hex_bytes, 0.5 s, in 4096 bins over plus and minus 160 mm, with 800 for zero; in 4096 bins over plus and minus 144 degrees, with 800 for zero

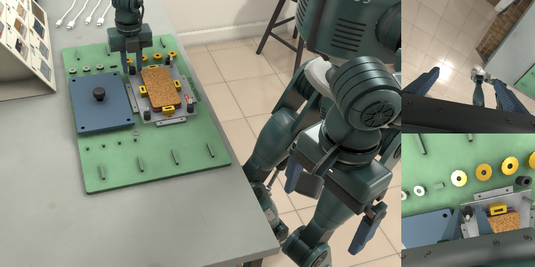R -161 799 1076, 0 100 0, 96 0 29, 28. L 184 523 389, 0 100 0, -58 0 81, 110. Base. Camera 842, 2 70 72, 100 -3 0

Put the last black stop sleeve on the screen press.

8AEA40561800800800BF1800800800800800800000800800800
